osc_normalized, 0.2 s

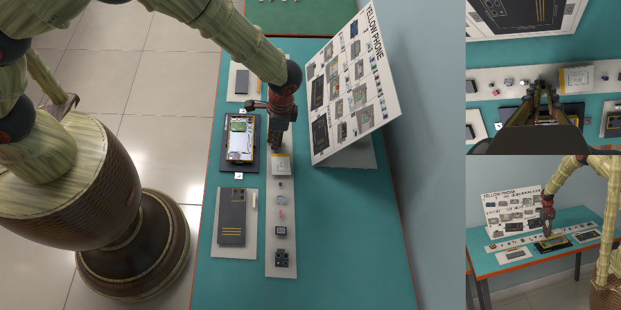R 612 230 23, 0 0 -100, 10 -99 0, 12. Base. Camera 612 -294 835, -13 49 -86, 98 19 -3

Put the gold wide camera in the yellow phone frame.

[0.000, 0.000, 0.000, 0.000, 0.000, 0.000, 0.88, 0.000, 0.000, 0.000]
